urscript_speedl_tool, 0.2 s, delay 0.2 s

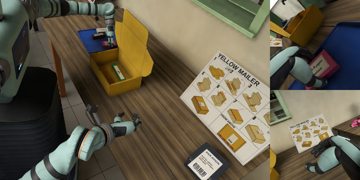R 44 553 430, 13 42 90, 99 0 -15, 26, tips 13 20 104, 18 58 105, 4 59 105. L -77 755 1161, 0 100 0, -29 -1 96, 50, tips 13 -8 104, 17 -70 105, 3 -71 105. Base. Camera 776, 8 70 71, 99 -12 0

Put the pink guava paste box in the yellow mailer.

speedl(in_tool([0.000, 0.000, 0.000, 0.00, 0.00, 0.00]), a=5) # right
rq_move(174) # right
set_thumb([0.000, 0.000, 0.000]) # right
set_index([0.000, 0.000, 0.000]) # right
set_middle([0.000, 0.000, 0.000]) # right
speedl(in_tool([0.063, -0.078, -0.172, -0.12, 0.20, -0.30]), a=5) # left
rq_move(143) # left
set_thumb([0.000, 0.000, 0.000]) # left
set_index([0.000, 0.000, 0.000]) # left
set_middle([0.000, 0.000, 0.000]) # left
set_base([0.000, 0.000, 0.00])
